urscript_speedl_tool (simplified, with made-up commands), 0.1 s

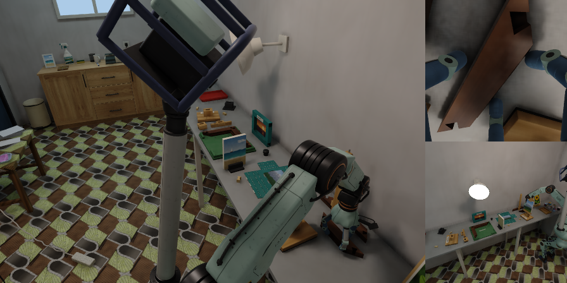R 437 832 717, 0 100 -1, -95 -1 -31, 70, tips 0 -43 147, 37 21 146, -37 22 146. Base. Camera 1655, -2 49 87, 100 4 0

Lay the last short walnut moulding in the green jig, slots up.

speedl(in_tool([0.000, 0.000, 0.000, 0.00, 0.00, 0.00]), a=5)
rq_move(137)
set_thumb([0.000, 0.063, 0.000])
set_index([-0.052, -0.030, 0.000])
set_middle([0.046, -0.028, 0.000])
set_base([0.000, 0.000, 0.00])
